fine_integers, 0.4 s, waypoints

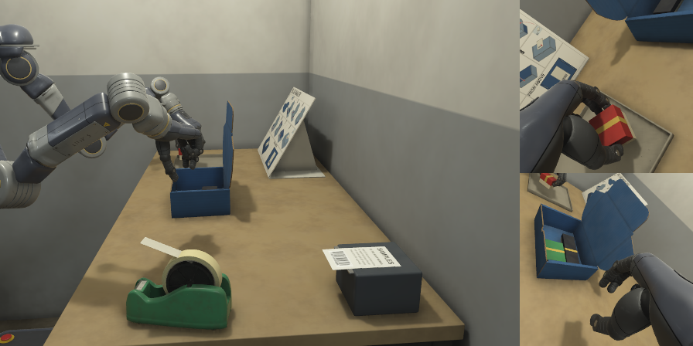R 583 -247 166, 14 22 -97, 51 82 26, 40, tips 15 19 125, 24 74 125, 6 74 126, -10 40 66, -21 39 59. L 557 335 78, 1 1 -100, -88 48 0, 45, tips 15 -16 124, 24 -76 125, 6 -76 125, -9 -41 58, -21 -40 52. Base. Camera 671 -1208 422, 8 96 -27, 100 -9 -1
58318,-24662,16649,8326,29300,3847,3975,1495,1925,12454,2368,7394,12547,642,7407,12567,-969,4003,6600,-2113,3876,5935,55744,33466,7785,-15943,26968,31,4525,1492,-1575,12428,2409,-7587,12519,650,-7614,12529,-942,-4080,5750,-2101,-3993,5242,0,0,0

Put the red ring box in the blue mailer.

58312,-24655,16655,8326,29300,3845,3970,1515,1966,12477,2410,7374,12541,645,7401,12571,-973,4008,6618,-2085,3892,5852,55901,31243,14100,-14013,28008,39,3042,1699,-2796,12262,2356,-7018,12431,618,-7093,12429,-1041,-4163,5682,-2107,-4092,5164,-12,-10,-1
